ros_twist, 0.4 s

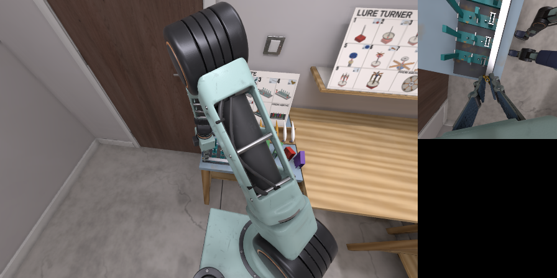R 377 243 49, -1 1 -100, -86 -51 1, 13. Base. Camera -8 149 741, 57 11 -81, 19 -98 0

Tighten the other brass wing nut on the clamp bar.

twist: {linear: {x: 0.000, y: 0.002, z: -0.001}, angular: {x: -0.02, y: -0.01, z: -0.76}}
gripper: {position: 0.039}
cmd_vel: {linear: {x: 0.000, y: 0.000}, angular: {z: 0.000}}
